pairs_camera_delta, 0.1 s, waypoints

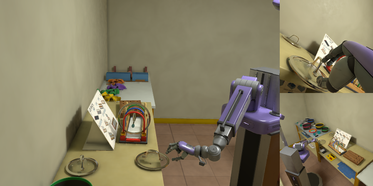R 172 344 1469, -72 55 42, -61 -79 -1, 36, tips 15 22 122, 24 73 123, 6 73 123, -9 31 79, -18 32 70. Base. Camera 1659, 2 -96 -29

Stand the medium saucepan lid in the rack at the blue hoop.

position x=+12 y=+39 z=+8 rotation rx=+2.6 ry=-1.3 rz=+6.3 grip=-1 thumb thumb_x=+0 thumb_y=+1 thumb_z=-1 middle middle_x=+0 middle_y=+0 middle_z=-1 ring ring_x=+0 ring_y=+0 ring_z=-1 little little_x=+0 little_y=+0 little_z=+1 | base forward=+0 left=+1 turn_left=+0.0
